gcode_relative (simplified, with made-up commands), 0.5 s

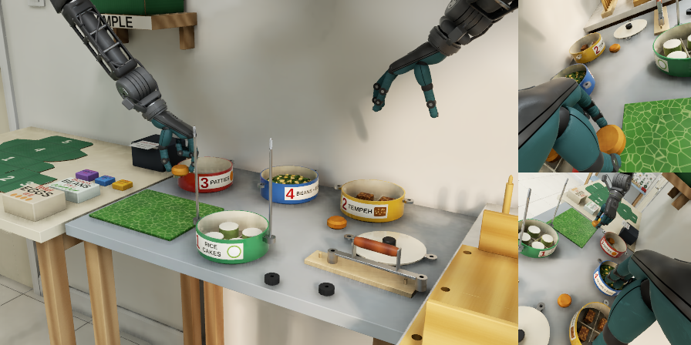R 299 -259 1041, 0 0 -100, 0 100 0, 96, tips 15 -12 123, 21 106 124, 4 106 125, -13 107 122. L 196 252 856, -12 -8 -99, -48 88 -2, 24, tips 15 -20 124, 15 -74 125, 7 -44 69, -10 -41 61. Base. Camera -814 -603 1294, 80 50 -33, 53 -85 0

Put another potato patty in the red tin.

T2 G91 G1 X92.0 Y11.8 Z-7.8 A0.0 B0.0 C0.0 S9.4
